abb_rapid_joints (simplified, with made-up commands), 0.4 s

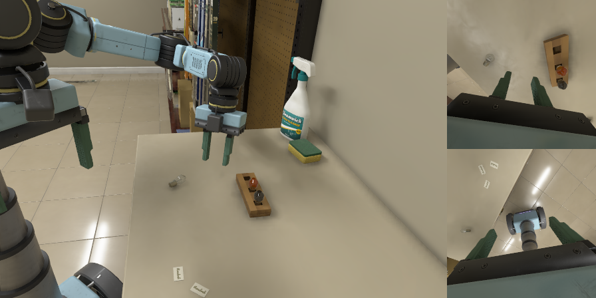R joints 96 17 -82 96 -83 99 -100, 416 -21 242, 0 0 -100, 0 -100 0, 110. L joints 51 64 -51 100 84 -89 -48, 435 358 97, 3 -19 -98, 98 21 -1, 43. Torso joints 367. Camera 794 -171 492, -47 73 -50, 83 56 4
T_ROB_R: MoveAbsJ [95.7,16.9,-82.0,95.7,-83.5,99.0,-100.2], v10, fine, tool0;
T_ROB_R: g_MoveTo 110.0;
T_ROB_L: MoveAbsJ [51.0,64.3,-50.6,100.3,83.6,-88.8,-48.1], v10, fine, tool0;
T_ROB_L: g_MoveTo 42.6;
Set_torso [366.6];

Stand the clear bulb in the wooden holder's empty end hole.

T_ROB_L: MoveAbsJ [43.5,71.6,-48.7,108.9,94.9,-84.5,-70.4], v200, fine, tool0;
